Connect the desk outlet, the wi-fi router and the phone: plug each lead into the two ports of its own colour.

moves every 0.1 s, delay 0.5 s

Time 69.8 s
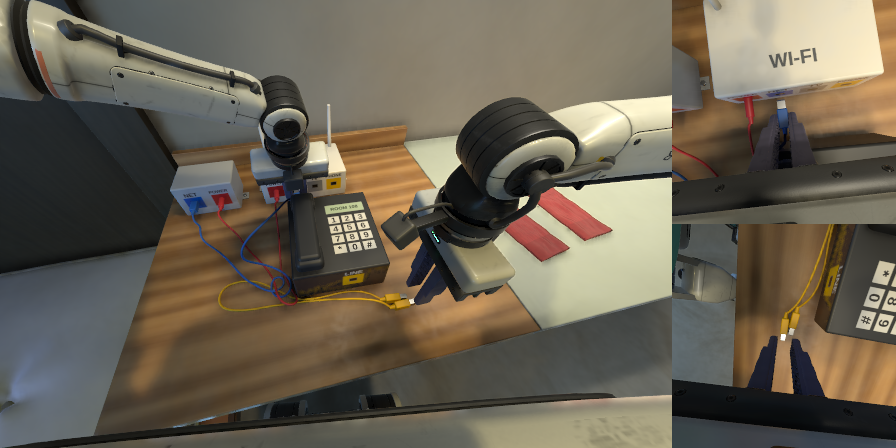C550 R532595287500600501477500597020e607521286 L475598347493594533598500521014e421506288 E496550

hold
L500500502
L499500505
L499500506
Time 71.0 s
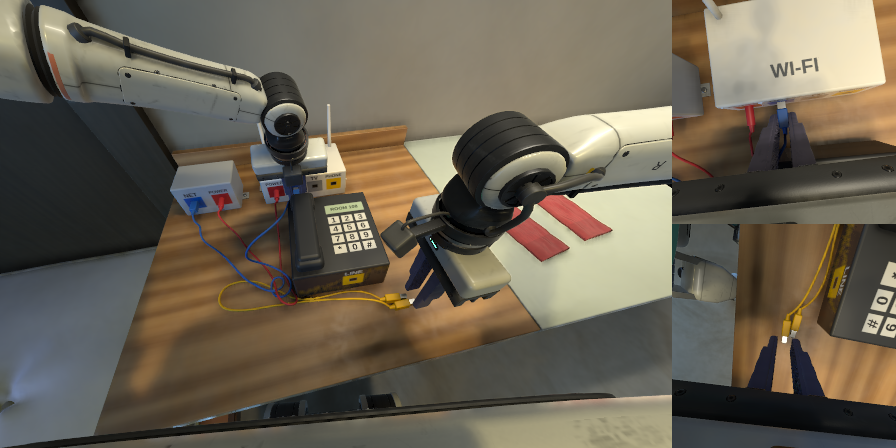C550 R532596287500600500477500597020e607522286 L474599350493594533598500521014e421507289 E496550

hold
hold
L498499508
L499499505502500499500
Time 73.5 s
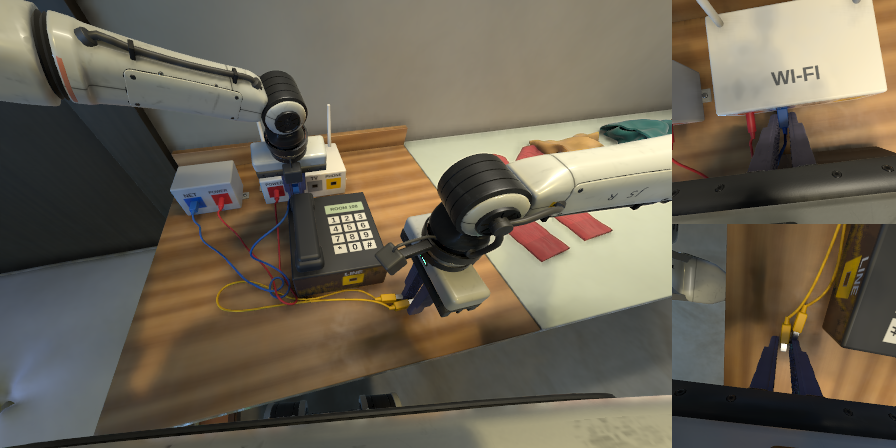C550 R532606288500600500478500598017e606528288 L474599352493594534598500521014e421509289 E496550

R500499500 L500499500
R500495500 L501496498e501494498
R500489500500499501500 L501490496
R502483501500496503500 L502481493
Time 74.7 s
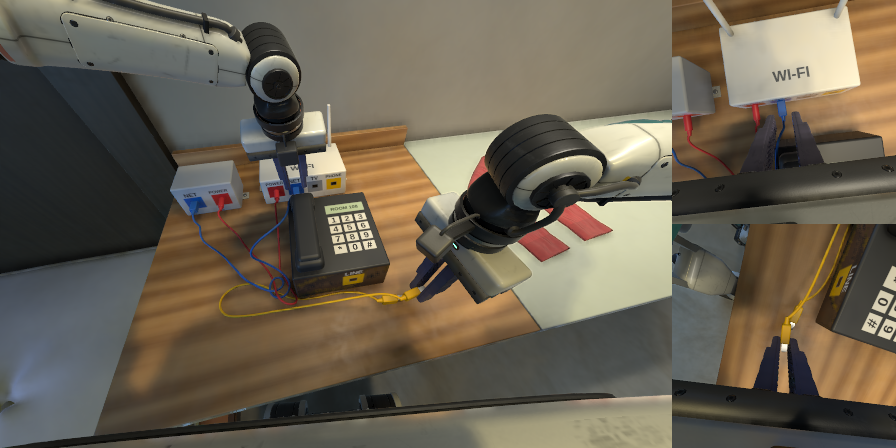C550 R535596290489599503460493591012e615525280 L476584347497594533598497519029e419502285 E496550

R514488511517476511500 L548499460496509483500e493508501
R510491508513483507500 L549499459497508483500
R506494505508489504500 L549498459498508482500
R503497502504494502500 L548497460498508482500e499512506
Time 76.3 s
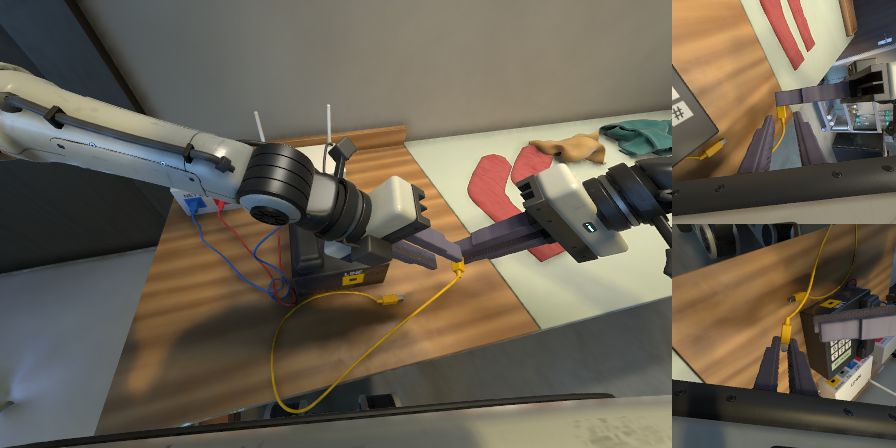C550 R548584300445582515421443523012e636536235 L540577293582557505557419485029e412515289 E496550

L511508500501498499500
L516511501501498499500
L518511502501498500500
L515509501
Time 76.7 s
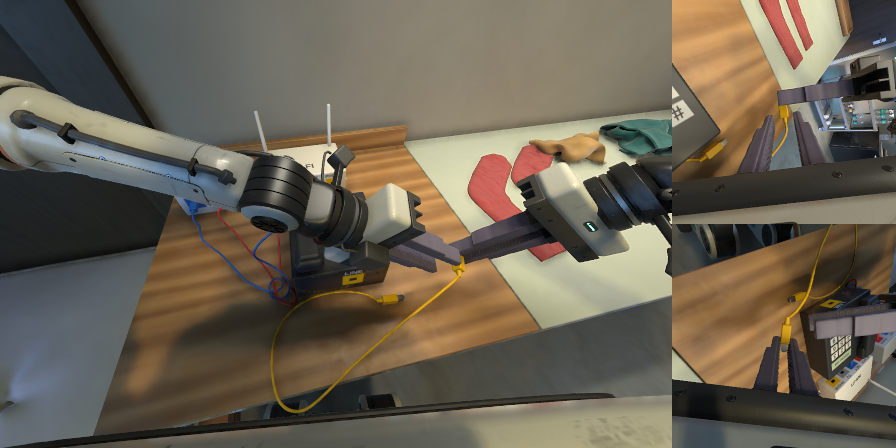C550 R548584300445582515421443523012e636536235 L540578293583555504555418485029e412518289 E496550

L509506501500500500471
L504503500
hold
hold
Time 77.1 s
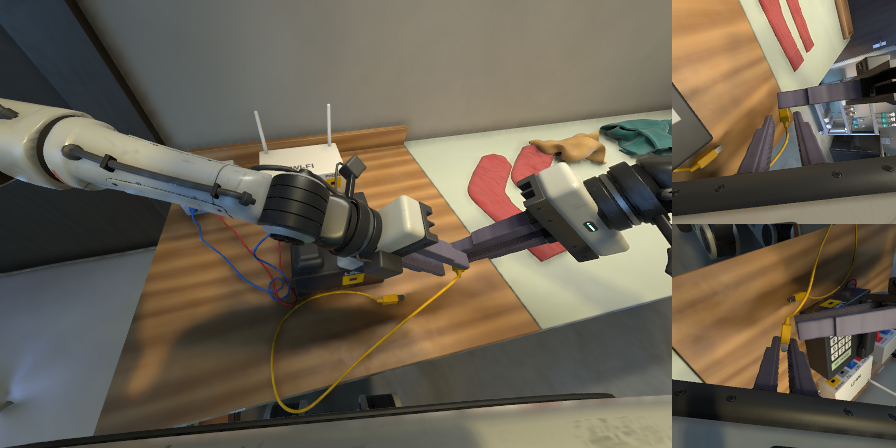C550 R548584300445582515421443523012e636536235 L545582293583555507555418485029e415525292 E496550

R500500500500500500517
hold
hold
hold
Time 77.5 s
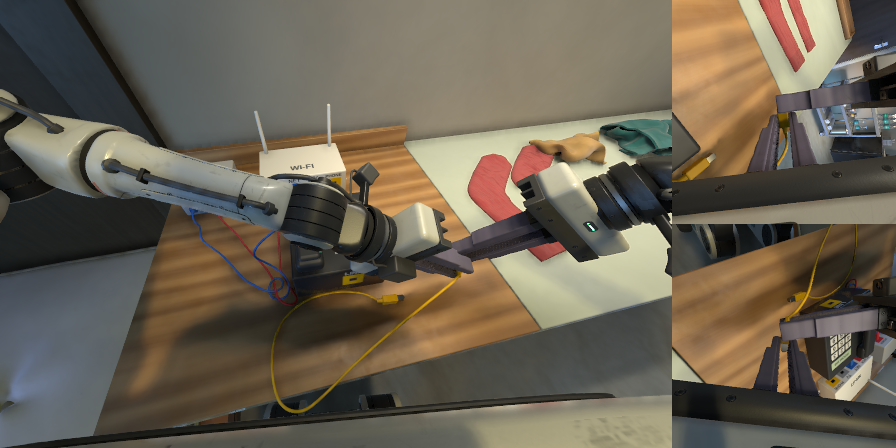C550 R548584300445582515421443523012e636536235 L549584293583555507555418485014e419529294 E496550

hold
hold
R500499500
R503496500
R506491501
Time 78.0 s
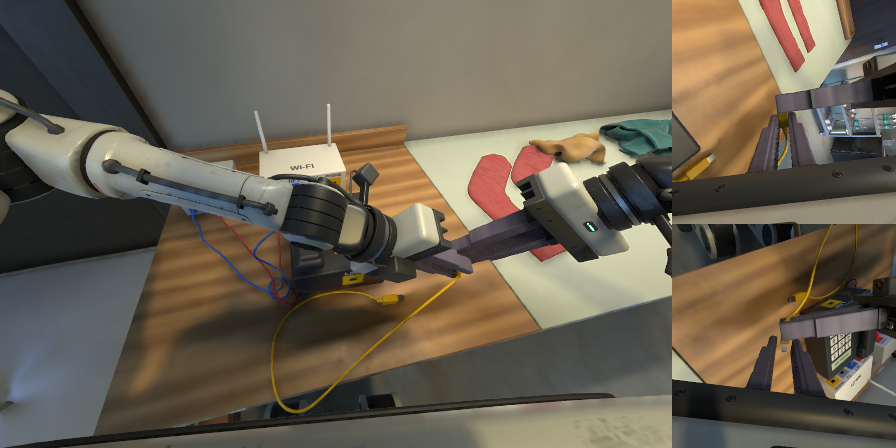C550 R548584300445582515421443523029e636536235 L549584293583555508555418485014e419529294 E496550

R508486502499502500500 L496499499500499501500
R508483504496505500531 L491499498500498504500
R501486509491512499500 L483501495499497509500
R491491515486520498500 L475503491499496514500
R480497520482528497500 L468507488499494520500
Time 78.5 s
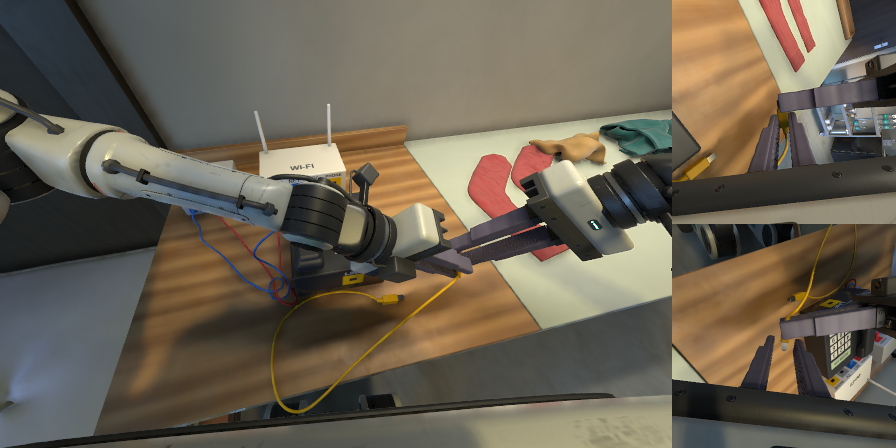C550 R549583300445582515421443523029e636536234 L549584293583555507555418485014e419529294 E496550

R472502523480533497500 L465510486499492524500
R469505525479536497500e477482557 L463510485499491525500
R469505525480538496500e472480554 L462509484499491525500
R469504525482539495500e467479550 L462510485500490525500
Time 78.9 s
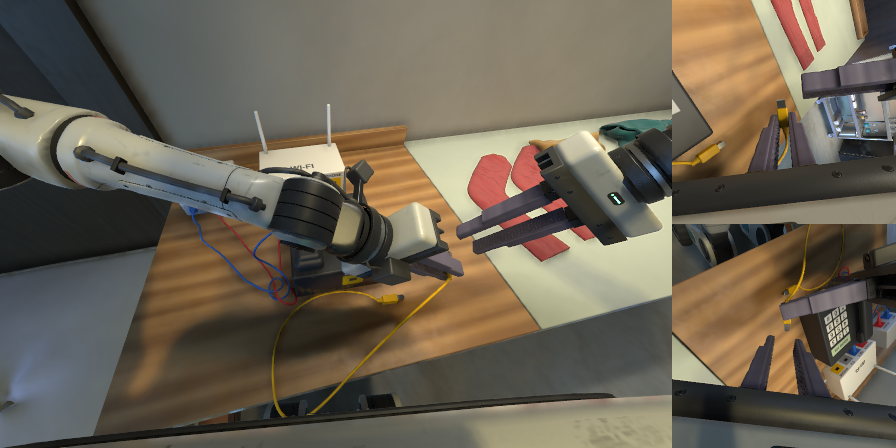C550 R550576303448584515425447539034e635535237 L543584292577562510563424488014e418525293 E496550

R469504525484539496500 L464511486502490525500
R469504525485540495500 L469513489502490524500e540477490
R470504525486540495500 L475515493502491522500
R469504526488540495500 L483516500503493518500
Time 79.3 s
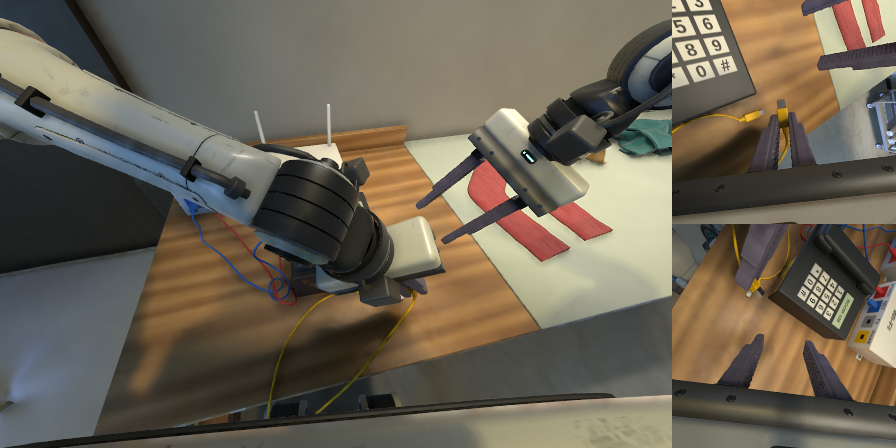C550 R538577313459591511455470584060e628529261 L527588286550585517587450498014e423508289 E496550

R469504526489541494500 L491514504502495512500
R469504525491541493500e447485524 L496508506501497506500
R469504525492541493500e445486519 L498504505
R470503525494541493500
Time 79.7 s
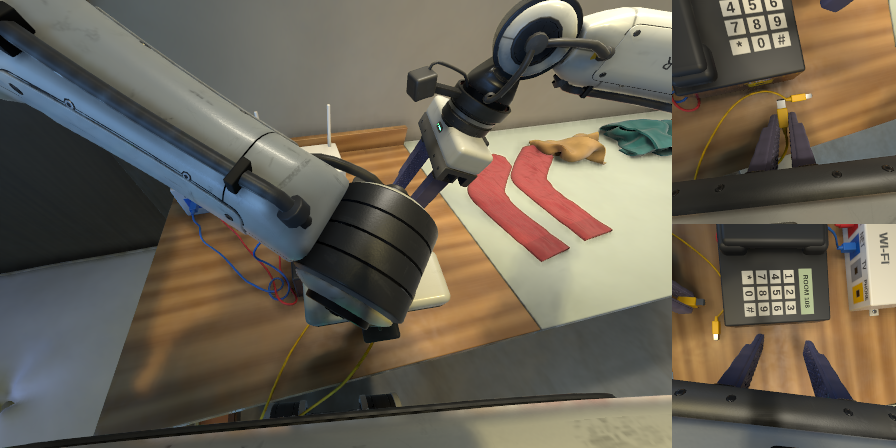C550 R524579324473596507510495599060e611520282 L512593280513596524598484511014e437496285 E496550

R471504524495540493500 L500500501500500500500
R475507519497533494500
R481508515498525495500
R490507509499515497500
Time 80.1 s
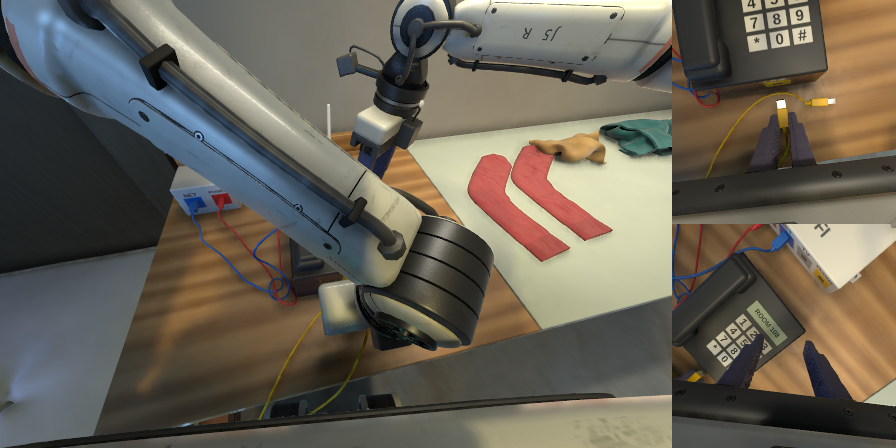C550 R510581336486599503567507574060e588514295 L508598282495596527598500518014e449496284 E496550

R496506504501507499500 L501500500
R499504502
hold
R500500500500500500500
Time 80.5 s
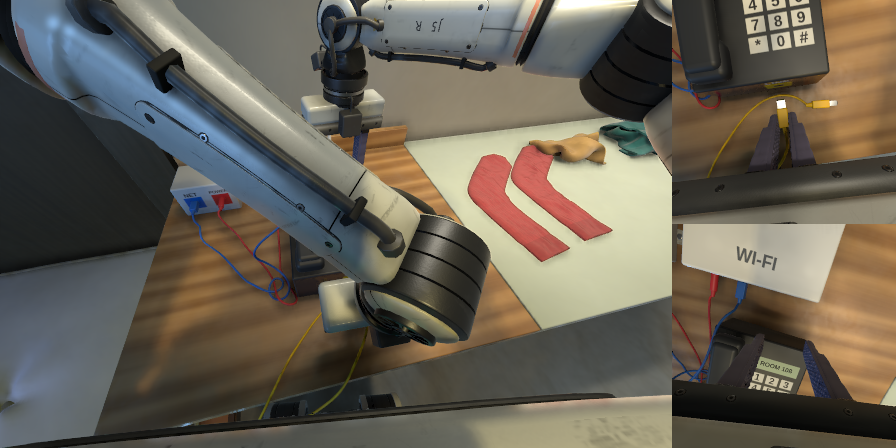C550 R498583345498600500596502528060e563513301 L508598282495596527598500518014e450496284 E496550

hold
R500501500
R500508500 L499500502
R500516499 L499500505
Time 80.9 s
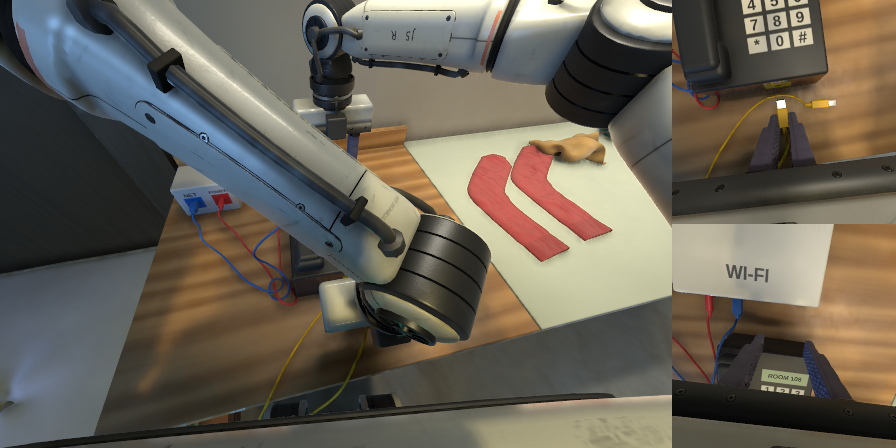C550 R496586347500600500598500518060e556514302 L508598282495596527598500518014e450496284 E496550

R500521497 L498500508
R500523496 L498500509
R500517496 L498500508
R501509496 L498500507
L499500506
L499500506
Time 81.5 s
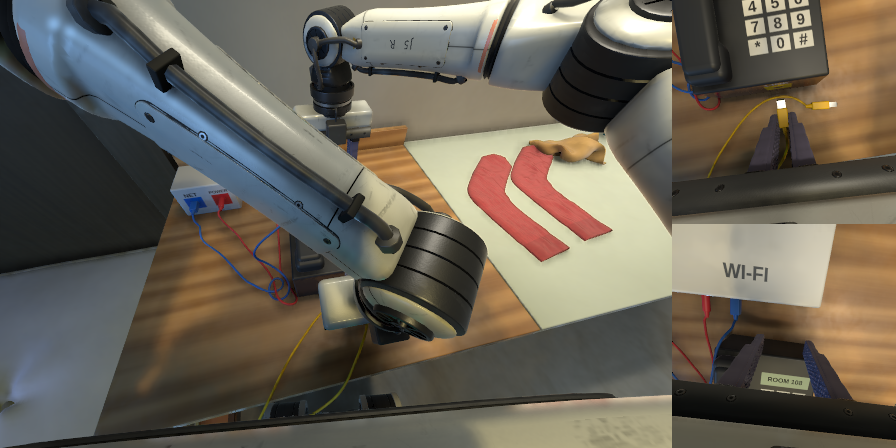C550 R496589347500600500598500518060e557516302 L508598283495596527598500518014e449496284 E496550

L499499507
L498499509
R500500497499500500500 L498499512502499500500
R501500494498500500500 L498498513503499501500
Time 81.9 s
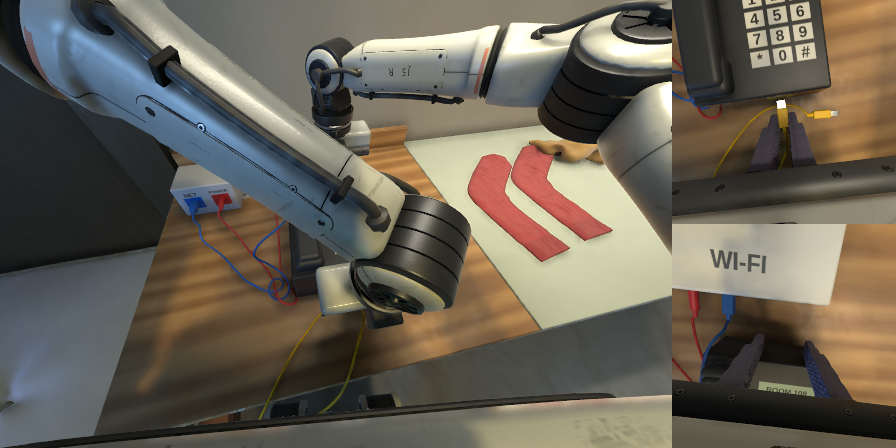C550 R496596345500600500598500518060e558519303 L507598287495596527598500518014e447497285 E496550

R501501491497500499500 L497498515504500501500
R501501489497500499500 L497498516
R501501488
L498498513505499501500
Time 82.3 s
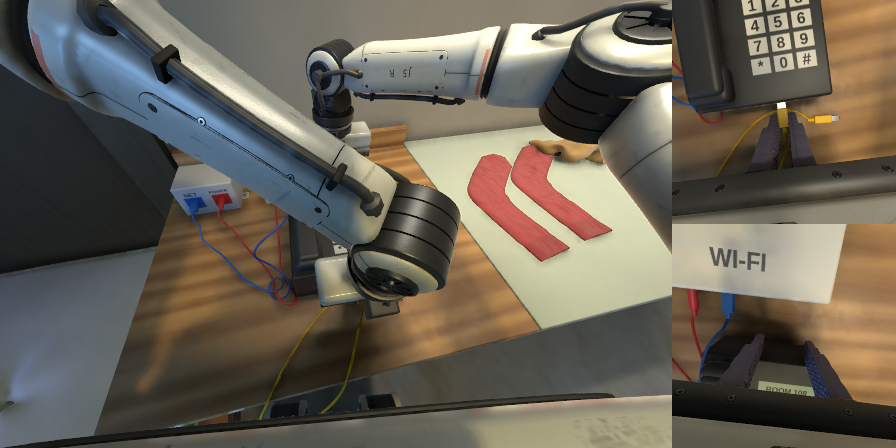C550 R497596345500600500598500518060e558519303 L507599289495596526598500518014e445498286 E496550

hold
hold
hold
R500501491 L498498509503499500500
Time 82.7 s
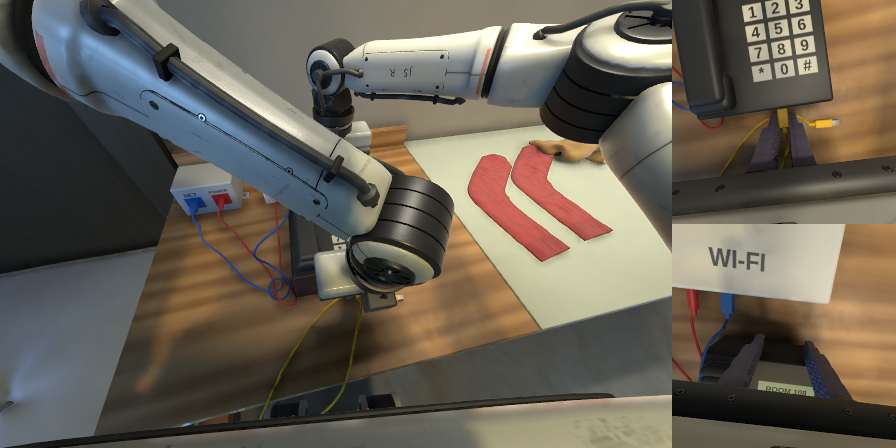C550 R497596345500600500598500518060e559519303 L507599290495597526599500517014e445498286 E496550

R499501494498499500500 L499498506e502496497
R499501497499500500500 L500498503502499500500e505495496
R498501500 L500499500e503497498
R498501501500499500500 L500499499
R499499501 L500498499501500500511
R500495501500500500500
